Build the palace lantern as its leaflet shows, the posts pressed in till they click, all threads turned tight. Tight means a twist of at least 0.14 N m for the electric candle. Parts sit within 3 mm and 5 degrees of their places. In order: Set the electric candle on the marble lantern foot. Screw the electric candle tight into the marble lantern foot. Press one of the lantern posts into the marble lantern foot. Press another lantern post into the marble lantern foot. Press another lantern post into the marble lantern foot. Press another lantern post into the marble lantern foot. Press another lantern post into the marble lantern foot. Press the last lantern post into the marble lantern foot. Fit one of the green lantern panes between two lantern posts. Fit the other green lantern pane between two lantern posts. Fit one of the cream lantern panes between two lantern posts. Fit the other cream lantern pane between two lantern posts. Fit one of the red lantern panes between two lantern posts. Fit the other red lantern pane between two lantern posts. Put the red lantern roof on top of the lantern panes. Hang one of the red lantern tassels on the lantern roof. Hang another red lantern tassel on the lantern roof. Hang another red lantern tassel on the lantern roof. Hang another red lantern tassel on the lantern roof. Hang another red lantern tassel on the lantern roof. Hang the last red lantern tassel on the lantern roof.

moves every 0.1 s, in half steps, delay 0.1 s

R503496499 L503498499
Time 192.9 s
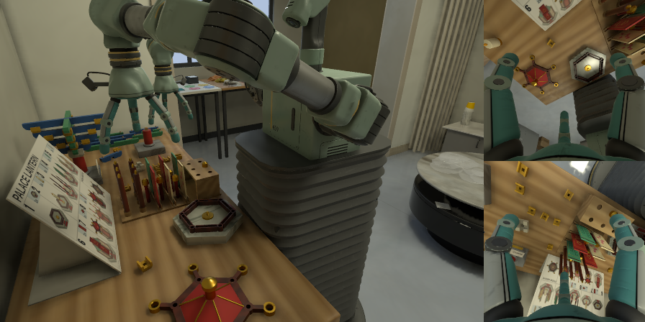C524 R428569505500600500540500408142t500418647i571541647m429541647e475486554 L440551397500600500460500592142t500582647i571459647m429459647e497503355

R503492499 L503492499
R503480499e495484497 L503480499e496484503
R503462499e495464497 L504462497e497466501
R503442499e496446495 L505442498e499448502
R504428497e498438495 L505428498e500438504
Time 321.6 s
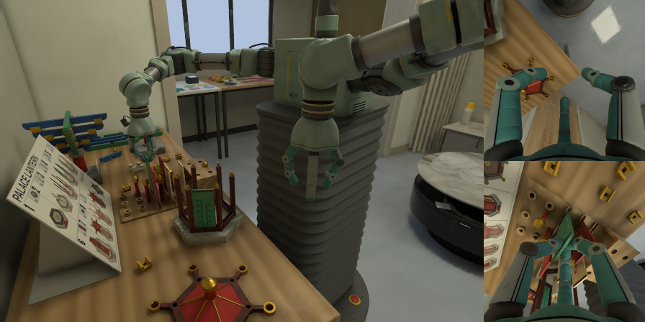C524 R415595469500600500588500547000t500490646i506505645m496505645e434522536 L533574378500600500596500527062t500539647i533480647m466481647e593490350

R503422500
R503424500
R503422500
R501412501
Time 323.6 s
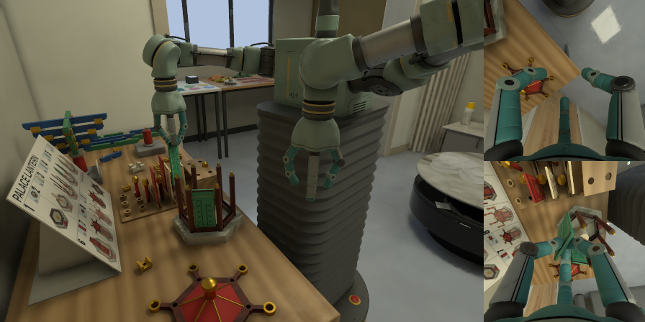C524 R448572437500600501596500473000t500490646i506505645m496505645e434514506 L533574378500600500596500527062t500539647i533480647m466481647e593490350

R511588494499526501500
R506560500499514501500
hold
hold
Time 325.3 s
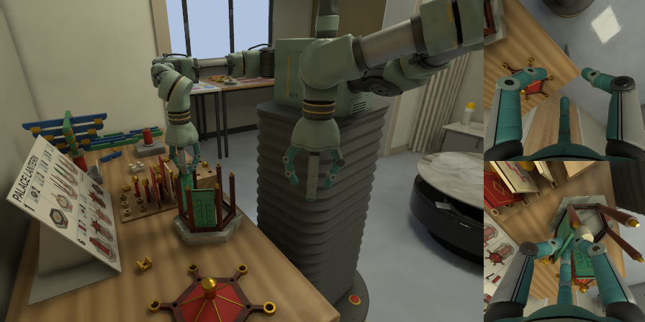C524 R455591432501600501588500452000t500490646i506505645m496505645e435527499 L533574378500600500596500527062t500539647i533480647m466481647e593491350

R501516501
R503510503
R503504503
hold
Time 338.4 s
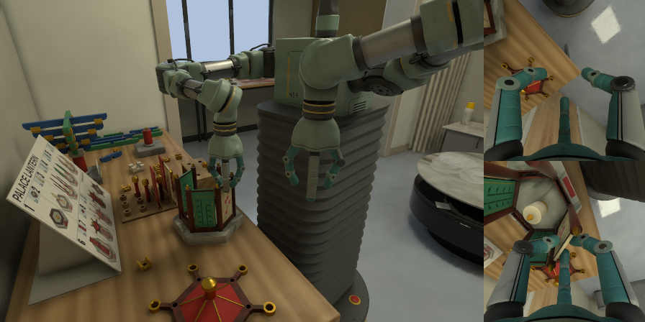C524 R486595417498600498588500453019t500483647i515509647m485509646e445530475 L533574378500600500596500527062t500539647i533480647m466481647e593490350

R500460503500496500500m496502500
R497438506500492500500t500499500i502501500
R479418518500480500500
R459416536500468500500
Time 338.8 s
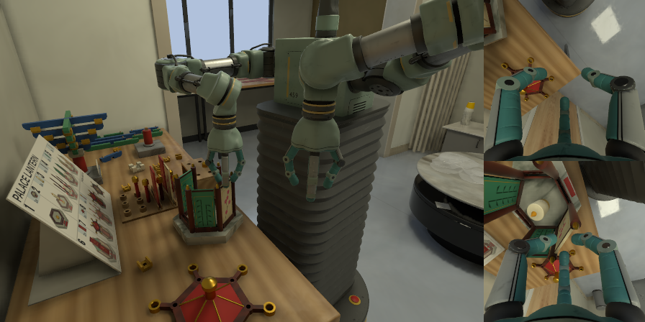C524 R486589418498600498589500455028t500478647i519511647m481511646e444527475 L533574378500600500596500527062t500539647i533480647m466481647e593490350

R434432556500460500500
R417456570503454500500
R406478578503454500500
R401492580503452500500
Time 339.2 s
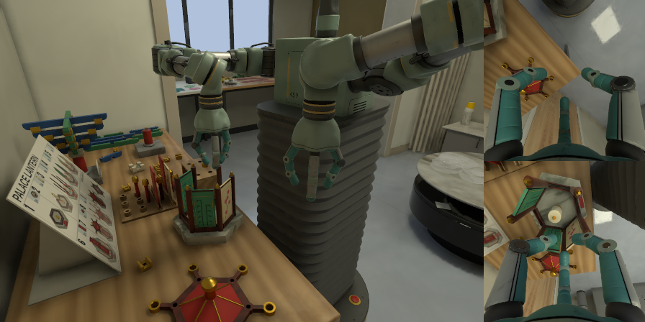C524 R476579425499600498597501475028t500478647i519511647m481511646e440517484 L533574378500600500596500527062t500539647i533480647m466481647e593490350

R401496580503454500500
R400498581503452500500
R400498581501454501500
R400498581500452500500
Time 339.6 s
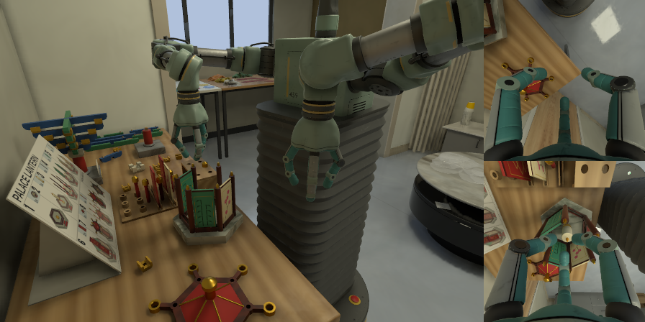C524 R460579438499600499600501500028t500478647i519511647m481511646e435514502 L533574378500600500596500527062t500539647i533480647m466481647e593490350

R401500583500452500500
R403504581501452499500
R408524575503454500500
R420546564501454501500
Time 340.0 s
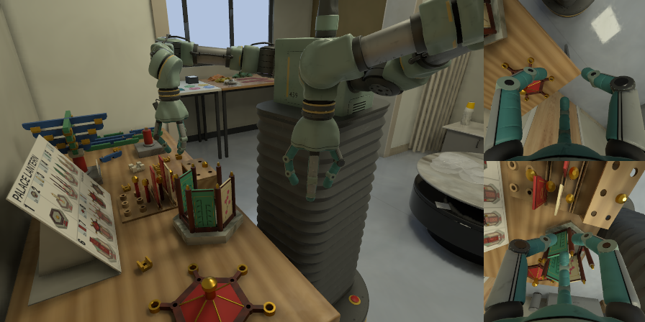C524 R444579450500600499597500526028t500478647i519511647m481511646e434512518 L533574378500600500596500527062t500539647i533480647m466481647e593490350

R444564546501462501500
R469570528501470501500
R487550513
R497528506500490500500
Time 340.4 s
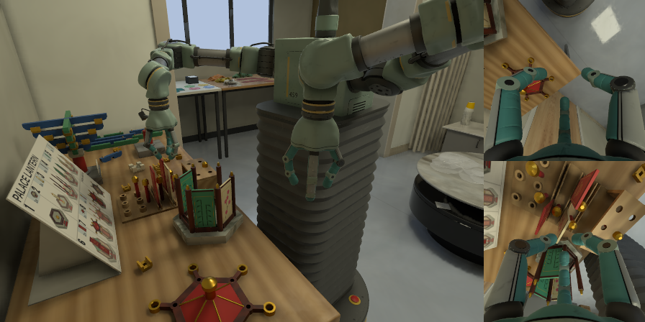C524 R435589457500600500589500545028t500478647i519511647m481511646e434516527 L533574378500600500596500527062t500539647i533480647m466481647e593490350

R501508501
hold
hold
hold
hold
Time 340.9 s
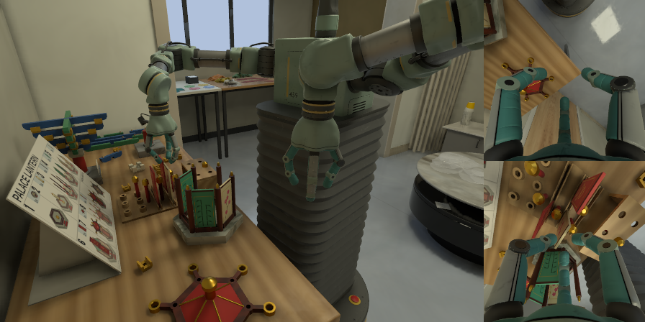C524 R435591457500600500588500547028t500478647i519511647m481511646e433518527 L533574378500600500596500527062t500539647i533480647m466481647e593490350

hold
R503498500
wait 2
R501522499t500505500i496498500m504498500
R501542499
R501550499501500501500t500505500i496498500m504498500
R501540501t500505500i496497500m504498500
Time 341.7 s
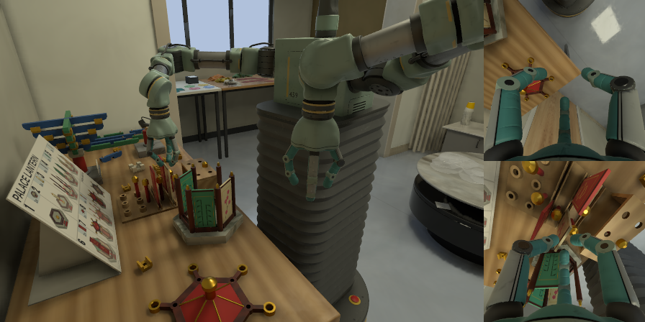C524 R435595457500600500588500548021t500482647i516509647m484509646e433520526 L533574378500600500596500527062t500539647i533480647m466481647e593490350

Rt500505500i496497500m504498500
R503508503t500505500i496497500m504498500
Rt500505500i495498500m504498500
Ri495498500m504497500
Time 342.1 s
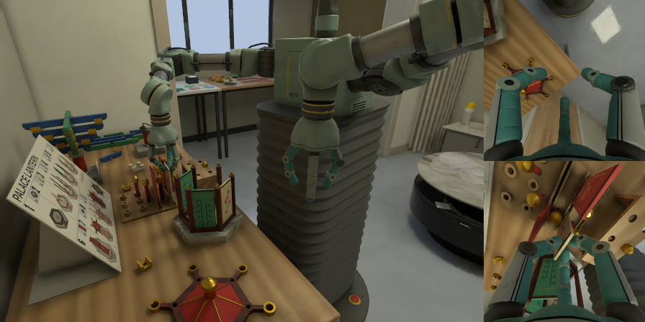C524 R435599457500600500588500547011t500488647i512507647m488507647e433522525 L533574378500600500596500527062t500539647i533480647m466481647e593490350

Rt500500499i500500499m504497500
Ri501500499m505497499
Rm505496499
R501494501t500507497i493495497m507495496
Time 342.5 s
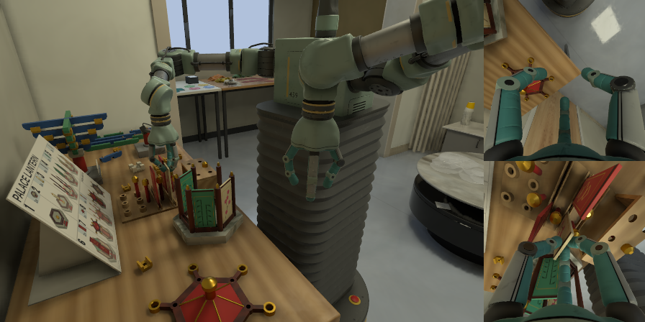C524 R435599457500600500588500547008t500487647i511507646m491506647e433522525 L533574378500600500596500527062t500539647i533480647m466481647e593490350

R501478501t500519490i479487486m519488485
R501458501t500529481i468481473m529482472
R501438501t500530479i469481471m531480469
R501428501i470481470m530480470
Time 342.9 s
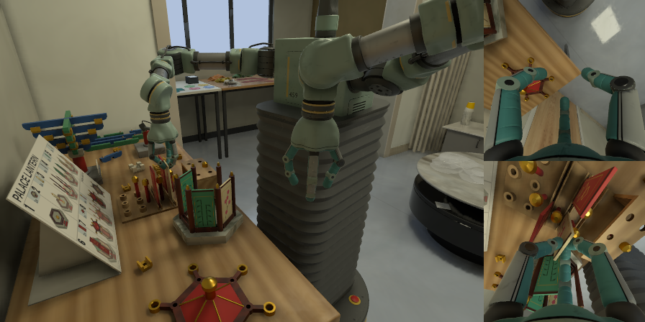C524 R435596457500600500588500548000t500490646i506505644m495505645e433521526 L533574378500600500596500527062t500539647i533480647m466481647e593490350

R503424500m531480469
R503424500t500528480
R503424500
R501422501
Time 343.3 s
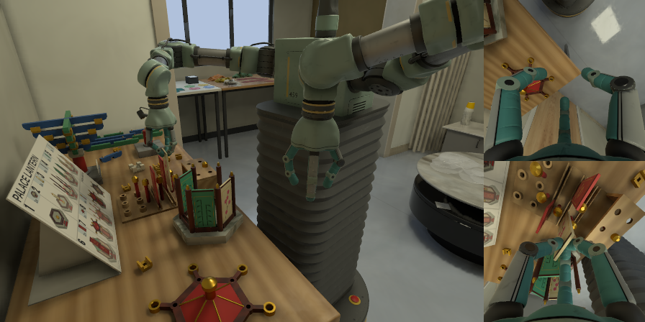C524 R435585457500600500588500547000t500490646i505505644m495505645e434515527 L533574378500600500596500527062t500539647i533480647m466481647e593490350

R501412501e508446500
R508404500500494500500
R537414491500470500500
R575436481500444500500
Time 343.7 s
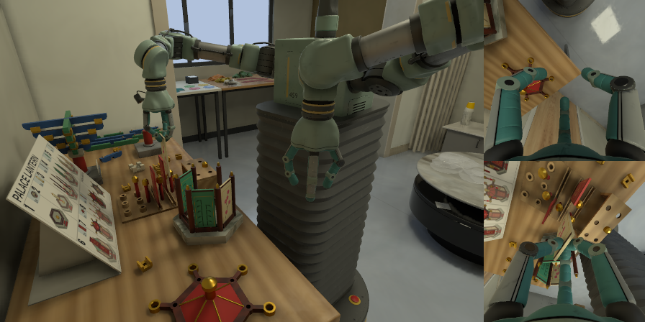C524 R435571457500600500587500549000t500490645i505505644m495505645e435508527 L533574378500600500596500527062t500539647i533480647m466481647e593490350

R606468473500422500500
R623496467500412500500
R626524467501408499500
R621546468501408499500
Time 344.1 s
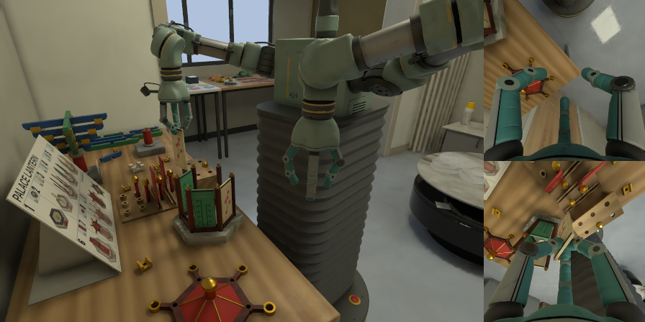C524 R450566452499600500561501579000t500490645i505505644m495505645e436502523 L533574378500600500596500527062t500539647i533480647m466481647e593490350

R602572474501408499500
R581592481499410499500
R552598490499424499500
R531590497499440499500
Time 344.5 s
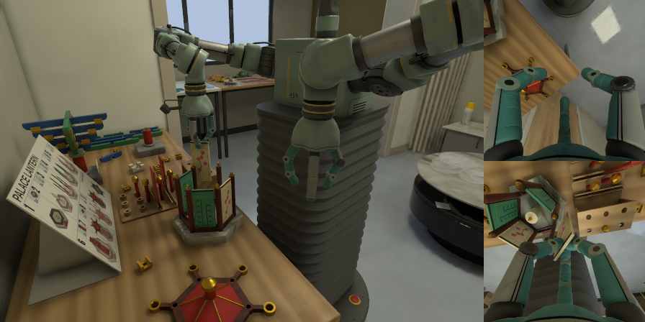C524 R466578448499600501516500599000t500490645i505505644m495505645e435505511 L533574378500600500596500527062t500539647i533480647m466481647e593490350

R514562500499462499500
hold
hold
hold
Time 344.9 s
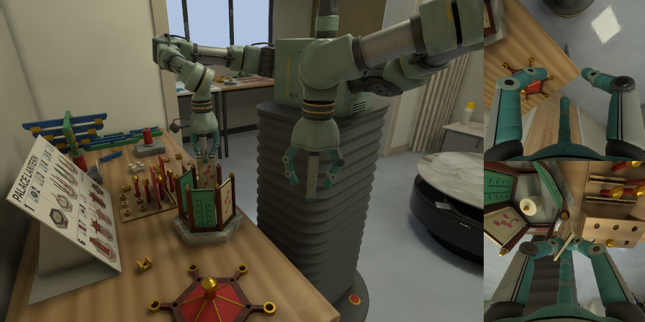C524 R469588448500600500494500600000t500490645i505505644m495505645e435511507 L533574378500600500596500527062t500539647i533480647m466481647e593491350

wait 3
R500498503
hold
hold
R499500493501498501500
R499502484
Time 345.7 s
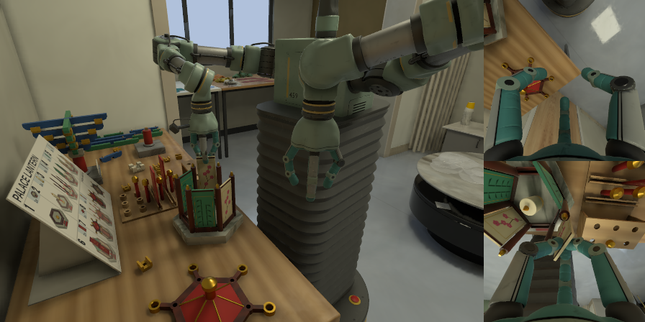C524 R468588448500600500494500600000t500490645i505505644m495505645e435512507 L533574378500600500596500527062t500539647i533480647m466481647e593491350

R498502476
R500504475
R501504479
R501506484
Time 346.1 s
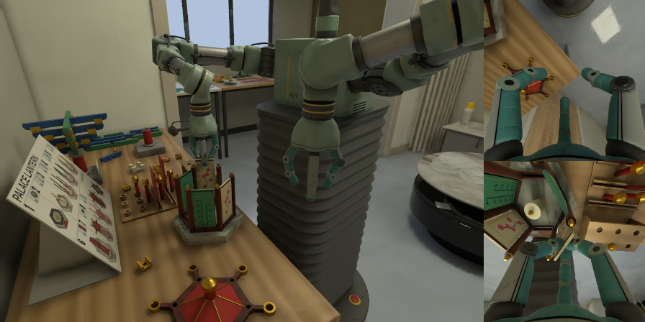C524 R468589444500600501493499600000t500490645i505505644m495505645e435512504 L533574378500600500596500527062t500539647i533480647m466481647e593491350

R501510493
R500516497
R500520503
R500522503
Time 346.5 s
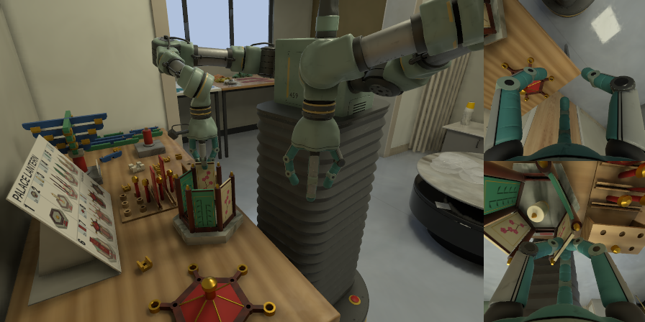C524 R468591442500600501493499600000t500490645i505505644m495505645e435513501 L533574378500600500596500527062t500539647i533480647m466481647e593490350

R500524506
R499528507i471481471
hold
hold
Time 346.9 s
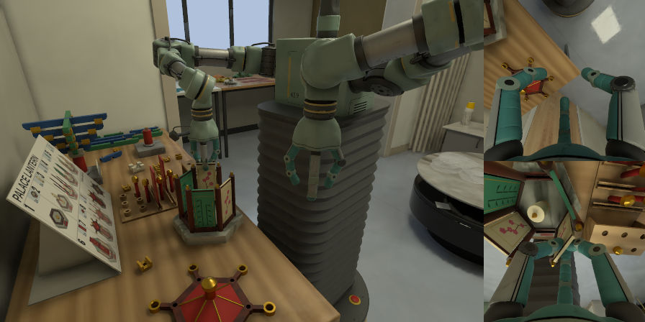C524 R469592442499600500493500600000t500491645i505506644m495506645e435514501 L534574378500600500596500527062t500539647i533480647m466481647e593491350

R496512504500500500500
hold
hold
hold
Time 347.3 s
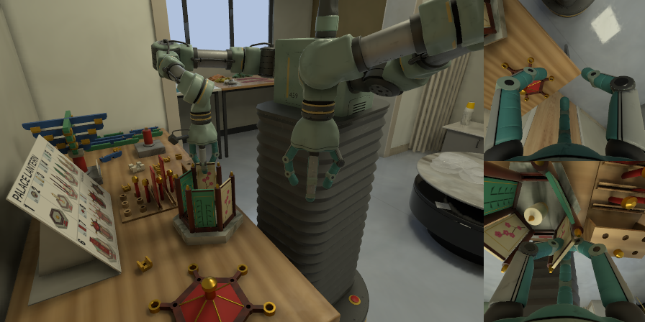C524 R468594442499600500493500600000t500491645i505506644m495505645e435516501 L533574378500600500596500527062t500539647i533480647m466481647e593491350

R500496503
R500488503
R500484506
R501480510
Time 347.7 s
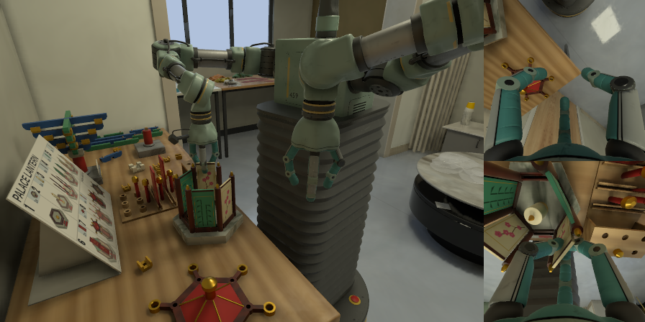C524 R468594442499600500493500600000t500491645i505506644m495505645e435516501 L533574378500600500596500527062t500539647i533480647m466481647e593491350

R502482518
R502486524
R500492525
R500496525
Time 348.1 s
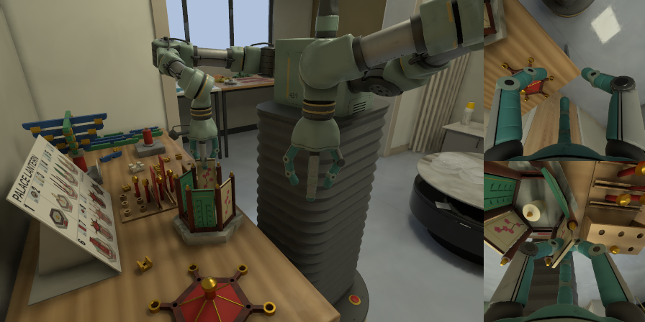C524 R468591445499600500493500600000t500491645i505506644m495505645e435514503 L533574378500600500596500527062t500539647i533480647m466481647e593490350

R499498518
R500498511
hold
hold
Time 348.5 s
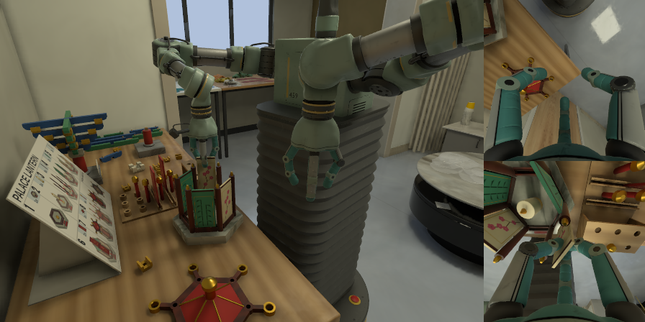C524 R468591447499600500493500600000t500491645i505506644m495505645e434514506 L533574378500600500596500527062t500539647i533480647m466481647e593491350

hold
R500498494
R499500487
R500502480
R501504476
R503506480
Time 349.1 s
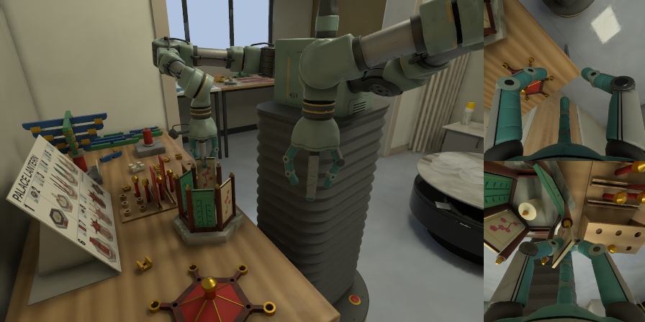C524 R467592446499600500493500600000t500491645i505506644m495505645e435514505 L533574378500600500596500527062t500539647i533480647m466481647e593490350

R501508484
R501512493
R501514499
R501516501
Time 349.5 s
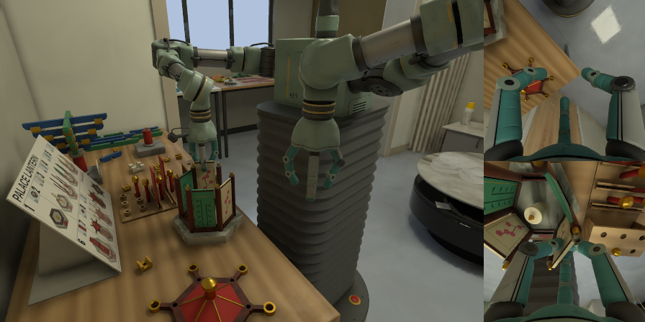C524 R468593442500600501493499600000t500491645i505506644m495505645e435515502 L533574378500600500596500527062t500539647i533480647m466481647e593490350

R501514501
hold
hold
hold
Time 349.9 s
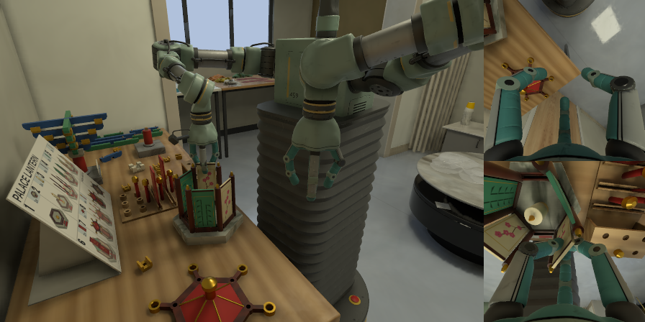C524 R468594442499600500493500600000t500491645i505506644m495505645e435516501 L534574378500600500596500527062t500539647i533480647m466481647e593490350

hold
R496498504
R497490506
R497484508
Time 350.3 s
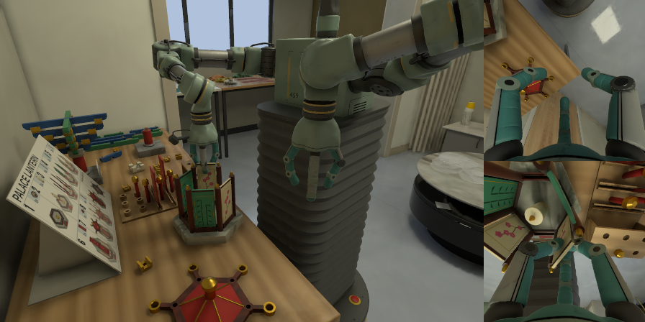C524 R468594442499600500493500600000t500491645i505506644m495506645e435516501 L534574378500600500596500527062t500539647i533480647m466481647e593491350

R500480511
R502480518
R502484524
R500490528
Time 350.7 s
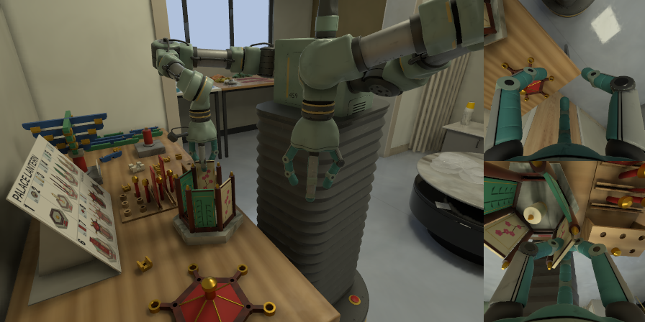C524 R468592443500600500493500600000t500491645i505506644m495505645e435515502 L533574378500600500596500527062t500539647i533480647m466481647e593491350

R500494525
R499498518
hold
hold
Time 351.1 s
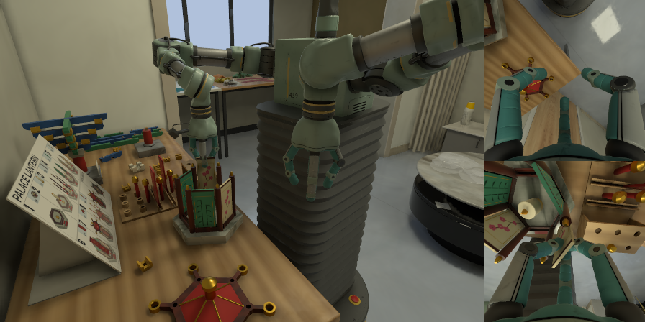C524 R468591447499600500493500600000t500491645i505506644m495505645e434514506 L533574378500600500596500527062t500539647i533480647m466481647e593491350

hold
hold
R503464503
R501430501e507450504
R501390501
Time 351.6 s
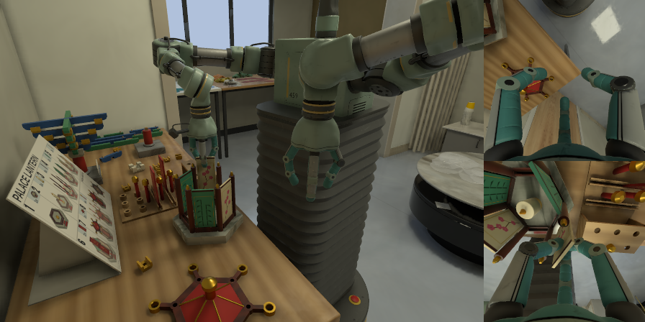C524 R467591447500600501493499600000t500491645i505506644m495505645e434514506 L533574378500600500596500527062t500539647i533480647m466481647e593491350

R501368501
R501356501
R501362501504498501500
R503398500516494510500
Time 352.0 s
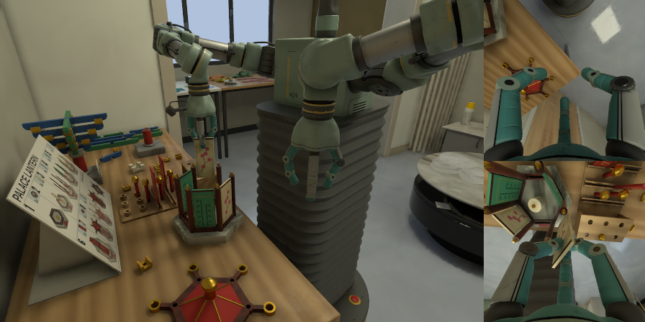C524 R467573447499600500493500600000t500491645i505506644m495505645e436501509 L533574378500600500596500527062t500539647i533480647m466481647e593490350

R504450499524490518500
R506522500524490518500
R504582499
R503624503
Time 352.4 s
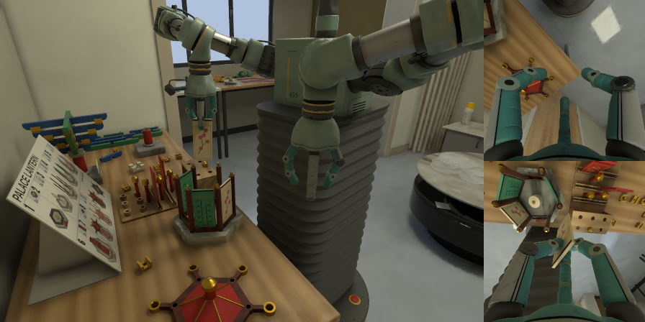C524 R467561447492599509490490599000t500491645i505506644m495505645e441490503 L533574378500600500596500527062t500539647i533480647m466481647e593490350

R501638504
R500630506
R501610504
R503572503
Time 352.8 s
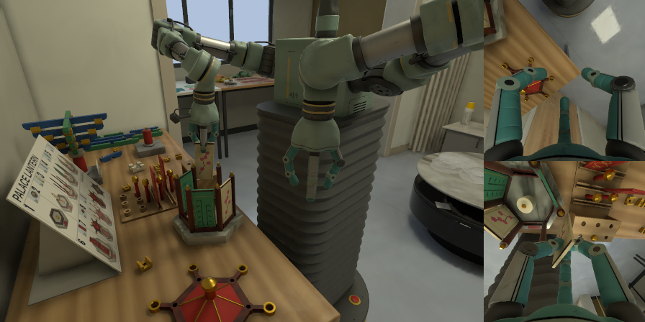C524 R467581447490599513489486598000t500491645i505506644m495505645e438502497 L533574378500600500596500527062t500539647i533480647m466481647e593490350

R503538503
R501512501
hold
hold
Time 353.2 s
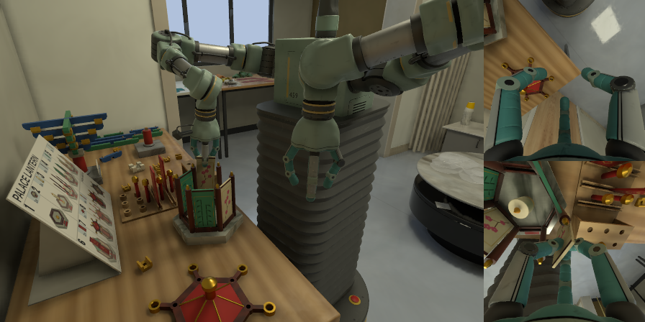C524 R468591447490599512489487598000t500491645i505506644m495505645e437509495 L533574378500600500596500527062t500539647i533480647m466481647e593490350

hold
R499498504493504493500
R499500504484506487500
R499502507479508482500
R500502506480508483500
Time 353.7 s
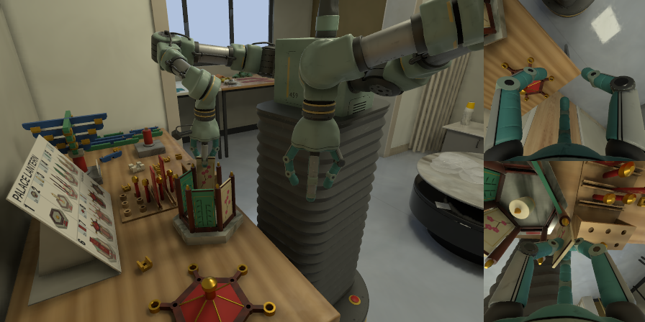C524 R467591447493599510490490599000t500491645i505506644m495505645e436510498 L533574378500600500596500527062t500539647i533480647m466481647e593490350

R501502499487506487500
R501502487493504493500
R503502477
R503504475
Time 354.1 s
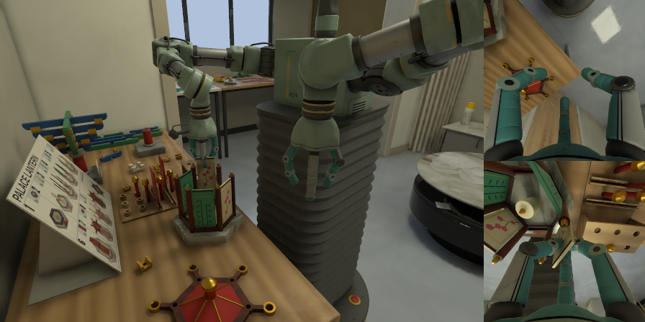C524 R467592447501600501493499600000t500491645i505506644m495505645e434514505 L533574378500600500596500527062t500539647i533480647m466481647e593490350

R504502479
R503502486
hold
R501500499
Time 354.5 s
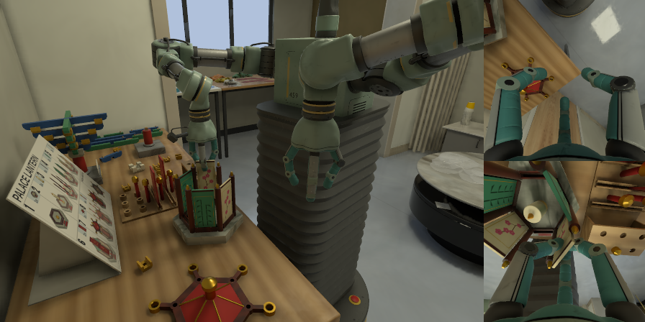C524 R468593443501600501493499600000t500491645i505506644m495505645e435515502 L533574378500600500596500527062t500539647i533480647m466481647e593490350

hold
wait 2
R501502501
R501508501
R501514501
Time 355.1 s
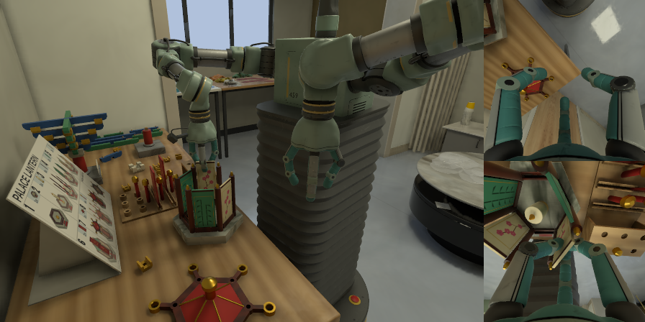C524 R468593442501600501493499600000t500491645i505506644m495505645e435515502 L533574378500600500596500527062t500539647i533480647m466481647e593490350

R500520503
R500522503
R501520504
R501516504
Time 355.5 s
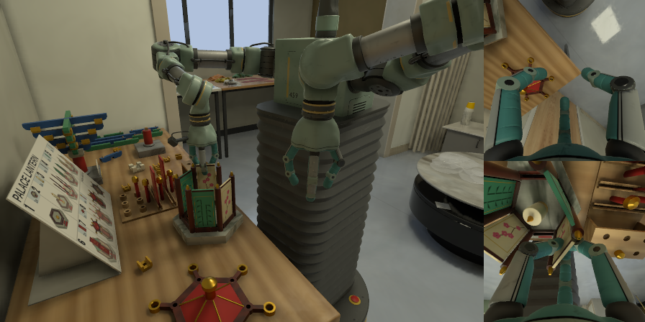C524 R468596442501600501493499600000t500491645i505506644m495505645e435517501 L533574378500600500596500527062t500539647i533480647m466481647e593490350

R501510504
hold
hold
Rt500521487i477484480m525483478
